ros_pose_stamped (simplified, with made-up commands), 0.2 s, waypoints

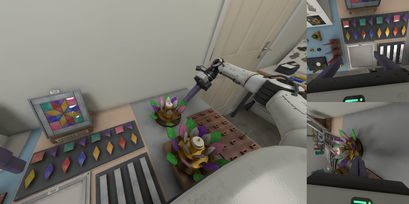R 485 -428 75, -1 71 -70, 2 -70 -71, 2. L 350 270 219, 0 0 -100, 0 -100 0, 128. Base. Camera 145 -37 478, 67 -33 -66, -44 -90 0
right_pose: {position: {x: 0.4846, y: -0.4275, z: 0.0749}, orientation: {x: -0.923, y: -0.012, z: 0.000, w: 0.385}}
right_gripper: {position: 0.0022}
left_pose: {position: {x: 0.3500, y: 0.2696, z: 0.2190}, orientation: {x: 1.000, y: 0.001, z: 0.000, w: 0.000}}
left_gripper: {position: 0.1280}
base: {forward: 0.0000, left: 0.0000, turn_left: 0.000}

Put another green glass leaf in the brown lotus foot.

right_pose: {position: {x: 0.4838, y: -0.4248, z: 0.0730}, orientation: {x: -0.924, y: -0.011, z: 0.002, w: 0.381}}
right_gripper: {position: 0.0000}
left_pose: {position: {x: 0.3502, y: 0.2695, z: 0.2189}, orientation: {x: 1.000, y: 0.001, z: 0.000, w: 0.000}}
base: {forward: -0.0001, left: 0.0001, turn_left: 0.000}
